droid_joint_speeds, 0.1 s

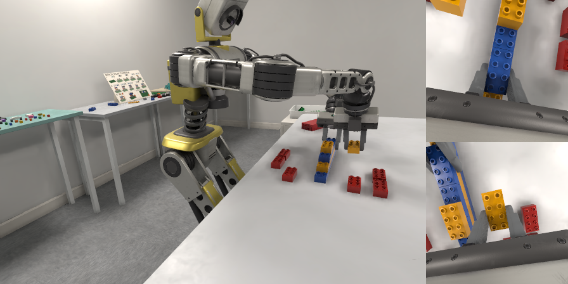R joints 85 22 -93 80 91 -69 -30, 509 -25 83, 5 26 -96, 100 -5 4, 31. L joints 66 44 -82 97 96 -60 -48, 438 82 39, -4 -54 -84, -100 6 0, 31. Torso joints 340. Base. Camera 476 -887 373, -45 84 -31, 89 45 -7

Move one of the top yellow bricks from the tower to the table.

[-0.14, 0.27, -0.18, -0.14, 0.15, 0.20, -0.46, 0.81, 0.00, 0.00, 0.00, 0.00, 0.00, 0.00, 0.00, 0.81, 0.001, 0.000, 0.000, 0.00]
